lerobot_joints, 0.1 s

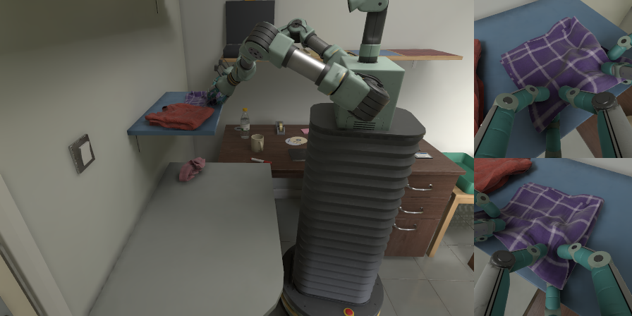R joints 126 39 -148 88 -16 19 -118, 674 -224 1174, 58 51 -63, 33 -86 -39, 17, tips 0 -18 147, 13 8 146, -14 8 146. L joints 119 -2 -127 87 74 -47 -135, 655 -112 1174, 72 -27 -63, -1 -92 39, 16, tips 0 17 146, 12 -7 146, -15 -8 146. Torso joints 466. Base. Camera 226 1095 1543, 22 -85 -48, -97 -24 -2
{"right_j1.pos": 126.3, "right_j2.pos": 38.5, "right_j3.pos": -148.5, "right_j4.pos": 88.2, "right_j5.pos": -16.1, "right_j6.pos": 18.6, "right_j7.pos": -118.5, "right_grip.pos": 12, "right_thumb_x.pos": 0.0, "right_thumb_y.pos": -17.5, "right_thumb_z.pos": 147.1, "right_index_x.pos": 13.1, "right_index_y.pos": 7.8, "right_index_z.pos": 146.1, "right_middle_x.pos": -14.1, "right_middle_y.pos": 8.0, "right_middle_z.pos": 145.8, "left_j1.pos": 119.2, "left_j2.pos": -2.2, "left_j3.pos": -126.6, "left_j4.pos": 87.1, "left_j5.pos": 74.3, "left_j6.pos": -46.7, "left_j7.pos": -134.6, "left_grip.pos": 11, "left_thumb_x.pos": 0.0, "left_thumb_y.pos": 17.3, "left_thumb_z.pos": 146.2, "left_index_x.pos": 12.5, "left_index_y.pos": -6.9, "left_index_z.pos": 145.6, "left_middle_x.pos": -15.0, "left_middle_y.pos": -7.9, "left_middle_z.pos": 146.2, "t1.pos": 465.6, "forward.pos": 0.0, "left.pos": 0.0, "turn_left.pos": 0.0}

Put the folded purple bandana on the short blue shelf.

{"right_j1.pos": 126.9, "right_j2.pos": 37.4, "right_j3.pos": -148.8, "right_j4.pos": 87.1, "right_j5.pos": -20.5, "right_j6.pos": 21.1, "right_j7.pos": -114.5, "right_grip.pos": 25, "right_thumb_x.pos": 0.0, "right_thumb_y.pos": -26.1, "right_thumb_z.pos": 146.3, "right_index_x.pos": 22.7, "right_index_y.pos": 12.9, "right_index_z.pos": 146.8, "right_middle_x.pos": -22.3, "right_middle_y.pos": 13.1, "right_middle_z.pos": 146.6, "left_j1.pos": 119.8, "left_j2.pos": -2.8, "left_j3.pos": -126.8, "left_j4.pos": 85.4, "left_j5.pos": 79.4, "left_j6.pos": -45.7, "left_j7.pos": -139.3, "left_grip.pos": 25, "left_thumb_x.pos": 0.0, "left_thumb_y.pos": 26.2, "left_thumb_z.pos": 146.7, "left_index_x.pos": 22.6, "left_index_y.pos": -13.4, "left_index_z.pos": 146.6, "left_middle_x.pos": -22.1, "left_middle_y.pos": -13.2, "left_middle_z.pos": 146.5, "t1.pos": 465.6, "forward.pos": 0.0, "left.pos": -0.1, "turn_left.pos": 0.0}
